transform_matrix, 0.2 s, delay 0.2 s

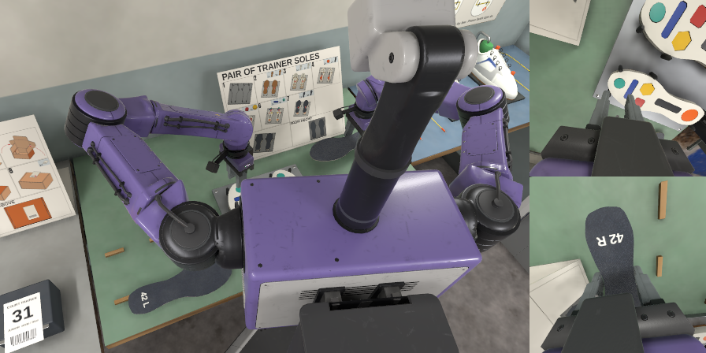R 596 -243 58, 1 0 -100, -95 -32 -1, 56. L 430 158 95, 0 0 -100, -84 -54 0, 30. Base. Camera -231 190 968, 60 -10 -79, -10 -99 5
right matrix: 0.323 -0.947 0.005 0.596 -0.947 -0.323 0.004 -0.243 -0.002 -0.006 -1.000 0.058; gripper: 0.056
left matrix: 0.543 -0.840 0.005 0.430 -0.840 -0.543 -0.002 0.158 0.005 -0.003 -1.000 0.095; gripper: 0.030
base: 0.000 0.000 0.000

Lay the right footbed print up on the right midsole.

right matrix: 0.036 -0.999 0.002 0.550 -0.999 -0.036 0.006 -0.203 -0.006 -0.002 -1.000 0.080; gripper: 0.046
left matrix: 0.543 -0.840 0.001 0.392 -0.840 -0.543 0.000 0.243 0.001 -0.001 -1.000 0.122
base: 0.000 0.000 -0.001
